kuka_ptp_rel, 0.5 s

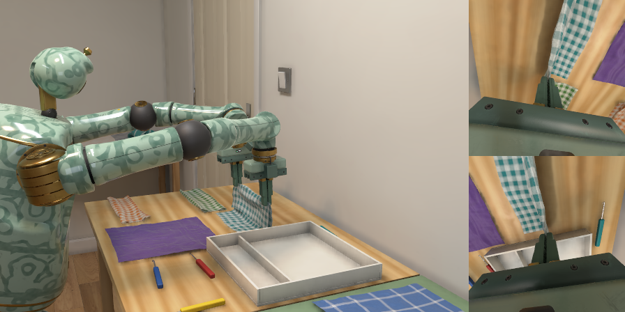R joints 120 8 -110 45 -101 101 -87, 698 -115 101, 5 0 -100, 100 0 5, 2. L joints 119 4 -108 42 -103 102 -87, 699 96 103, 5 0 -100, -100 0 -5, 2. Torso joints 167. Base. Camera 95 -1312 521, 38 90 -21, 92 -39 -1

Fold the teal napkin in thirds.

R: PTP_REL {A1 -1.91, A2 -1.40, A3 0.06, A4 -3.25, A5 -0.42, A6 -2.27, A7 -0.46}
R: GRIP(4.4)
L: PTP_REL {A1 -1.75, A2 -1.71, A3 -0.08, A4 -3.90, A5 -0.35, A6 -1.91, A7 -0.96}
L: GRIP(4.6)
